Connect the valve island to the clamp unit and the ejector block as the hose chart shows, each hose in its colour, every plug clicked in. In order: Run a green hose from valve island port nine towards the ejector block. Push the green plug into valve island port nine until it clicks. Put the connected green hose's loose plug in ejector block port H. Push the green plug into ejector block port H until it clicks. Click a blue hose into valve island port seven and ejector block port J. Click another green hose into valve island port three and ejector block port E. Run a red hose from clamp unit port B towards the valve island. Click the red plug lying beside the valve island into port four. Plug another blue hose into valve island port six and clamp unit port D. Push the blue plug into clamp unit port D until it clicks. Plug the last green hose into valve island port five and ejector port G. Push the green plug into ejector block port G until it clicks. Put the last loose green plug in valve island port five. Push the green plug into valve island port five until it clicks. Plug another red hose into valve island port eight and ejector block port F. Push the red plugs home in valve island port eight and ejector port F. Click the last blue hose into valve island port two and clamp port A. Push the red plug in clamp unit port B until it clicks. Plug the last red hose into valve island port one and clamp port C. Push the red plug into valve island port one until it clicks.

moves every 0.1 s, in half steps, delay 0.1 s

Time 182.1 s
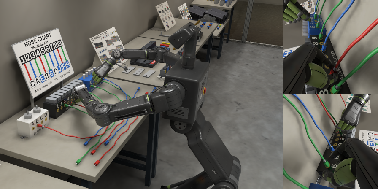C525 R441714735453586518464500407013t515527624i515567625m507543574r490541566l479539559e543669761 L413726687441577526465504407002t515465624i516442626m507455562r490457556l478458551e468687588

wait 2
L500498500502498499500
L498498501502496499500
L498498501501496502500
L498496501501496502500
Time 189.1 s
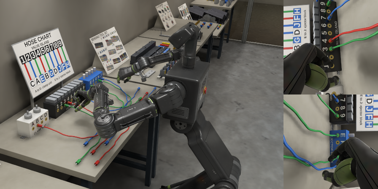C525 R483719758481578559404498471013t515527624i515567625m507543574r490541566l479539559e582668772 L424717651436575483533506406013t515473625i515433625m506456574r490460566l479461560e474688561

R552512525503532503500 L527506432500464500500t500501500
R552514525506532504500 L529510431498464501500
R553516527506532504500 L529512429497464499500
R553516527503532503500 L528512427499462498500e511502479
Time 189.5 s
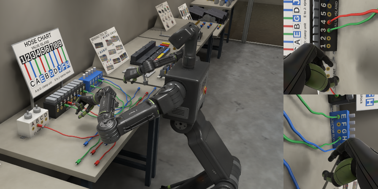C525 R494722764493576564400495494013t515527624i515567625m507543574r490541566l479539559e587670772 L431718636442575467556507417014t515474625i515432625m506456574r490460566l479461560e478690555

R551516528503532503500 L526514428500462500500
R545514523503528503500 L529516429498464501500
R538510520503524503500 L528518427498464501500
R528508513503516501500 L528518427500464500500
